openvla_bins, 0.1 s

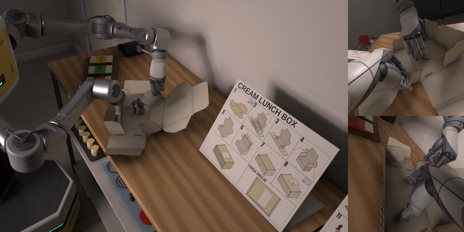R -187 8 1481, 1 79 61, 54 -52 66, 98, tips 9 -5 134, 25 109 136, 8 107 134, -12 110 131. L -78 -94 1545, 1 80 61, 1 -61 80, 0, tips 18 -43 122, 20 -57 123, 7 -48 69, -11 -45 61. Base. Camera 920, 0 -80 -60

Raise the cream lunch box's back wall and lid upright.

128 128 128 128 128 128 242 128 128 128 128 128 128 128 128 128 128 128 128 120 128 128 128 128 128 0 128 128 128 128 128 128 128 128 128 128 128 128 128 128 128
